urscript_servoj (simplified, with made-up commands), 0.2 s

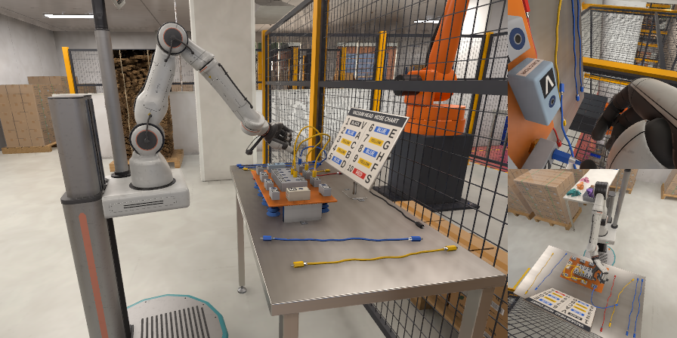R joints 3 13 129 -44 -42 -25, 688 65 1052, 82 -18 -54, 21 98 0, 17, tips 24 40 154, 25 93 157, 9 62 105, -14 57 94, -30 55 85. Torso joints 588. Base. Camera 86 -1170 1368, 30 91 -28, 95 -32 -1
servoj([0.0553, 0.2275, 2.2579, -0.7685, -0.7397, -0.4293])
rq_move(223)
set_thumb([0.024, 0.040, 0.154])
set_index([0.025, 0.093, 0.157])
set_middle([0.009, 0.062, 0.105])
set_ring([-0.014, 0.057, 0.094])
set_little([-0.030, 0.055, 0.085])
set_torso([0.588])
set_base([0.000, 0.000, 0.0000])

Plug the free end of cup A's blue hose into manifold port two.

servoj([0.0703, 0.2280, 2.2210, -0.8901, -0.7227, -0.3079])
set_middle([0.009, 0.062, 0.106])
set_ring([-0.014, 0.057, 0.093])
set_little([-0.030, 0.056, 0.084])
set_base([0.000, 0.000, -0.0002])
